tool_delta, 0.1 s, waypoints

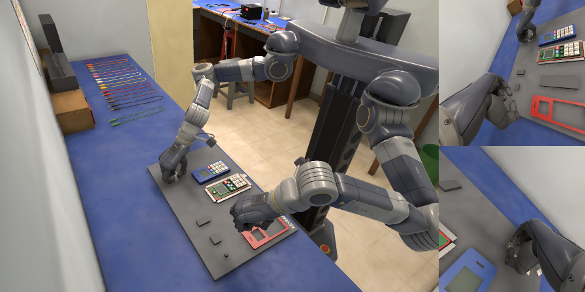R -125 661 654, 0 100 0, -71 0 -70, 3, tips 17 34 107, 18 59 109, 6 44 74, -10 40 66, -21 39 59. L 99 568 407, 0 100 0, 95 0 -31, 7, tips 18 -31 106, 18 -63 107, 7 -43 74, -10 -40 66, -22 -39 60. Base. Camera 673, 3 61 79, 100 -4 0

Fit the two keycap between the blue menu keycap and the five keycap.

R500501500500500499498t501502497i501496497m500500497r500500498l501500498 L499500500t500499500i500500501m500500500r500500500l500500499 B501500500
